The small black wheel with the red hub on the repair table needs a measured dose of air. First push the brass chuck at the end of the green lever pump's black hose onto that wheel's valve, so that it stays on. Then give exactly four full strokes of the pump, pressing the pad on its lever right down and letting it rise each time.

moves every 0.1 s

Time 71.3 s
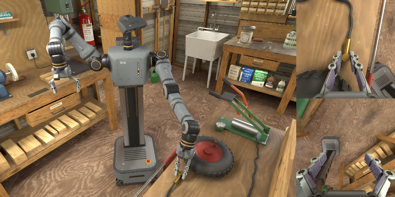C532 R391622471500600500401500489106e370553549 L535692398482591464411500545022e532637499

hold
L501487503
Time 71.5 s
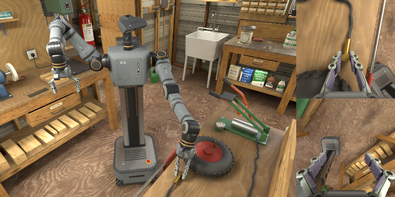C532 R391622471500600500401500489106e370553549 L535692398482591464411500545022e532637499

L503474504500498500500
L505458505500497500500
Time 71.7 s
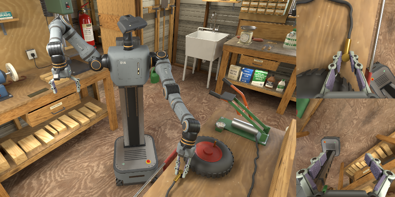C532 R391622471500600500401500489106e370553549 L536688398482591464410500545022e532638499

L507450508500496500500
L513447512500495500500
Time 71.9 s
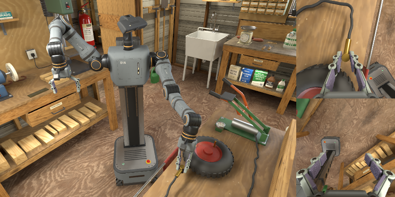C532 R391622471500600500401500489106e370553550 L537679399483591463409500542022e533639500

L521451517500495500500
L531462523500494501500
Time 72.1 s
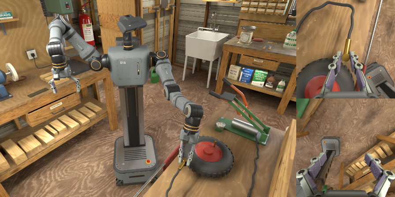C532 R391622471500600500401500489106e370553550 L540670402485591463408501539022e534640500

L539473529500494501500
L544485533500494500500
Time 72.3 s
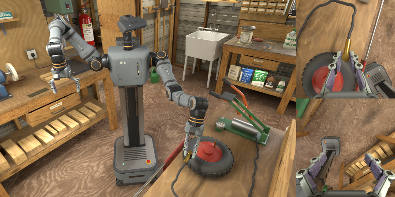C532 R391622471500600500401500489106e370553549 L547664406486591462406500535022e539642502

L547490534500495500500
L547493534501495500500
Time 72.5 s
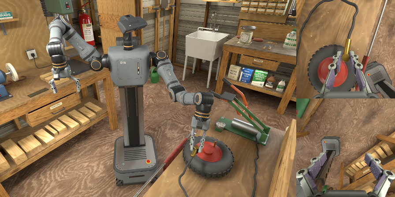C532 R391622471500600500401500489106e370553549 L555663413487591461405500532022e544646506

L547493534501495500500
L547494535500494500500
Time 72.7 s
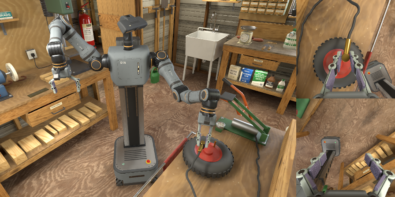C532 R391622471500600500401500489106e370553549 L564661419488591461404500529022e551648510

L546494534500494500500
L541495530500495500500
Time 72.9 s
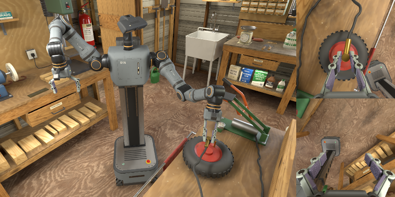C532 R391622471500600500401500489106e370553549 L573661425490591460403500526022e557649515

L533495525500496500500
L524496519500497500500
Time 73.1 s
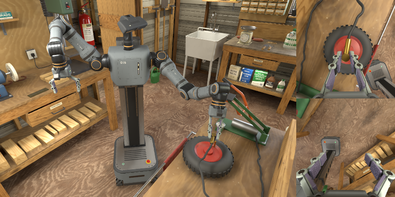C532 R391622471500600500401500489106e370553549 L580660430490591460403500523022e562649519

L517497514
L511497508
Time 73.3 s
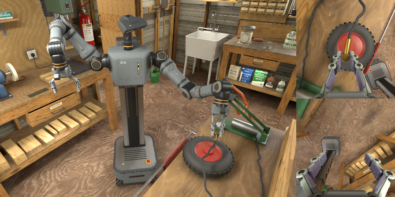C532 R391622471500600500401500489106e370553549 L583659433491591460402500522022e565649521

L506497505500499500500
L503498503
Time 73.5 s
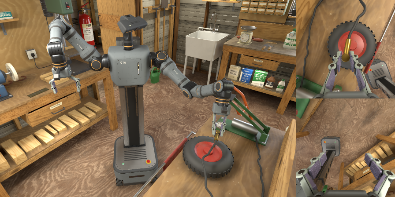C532 R391622471500600500401500489106e370553549 L585659433491591460402500522022e566648522

hold
hold
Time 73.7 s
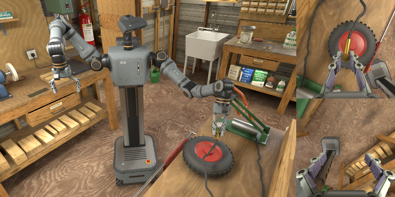C532 R391622471500600500401500489106e370553549 L585659434491591461402500522022e566648522

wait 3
L499499500
hold
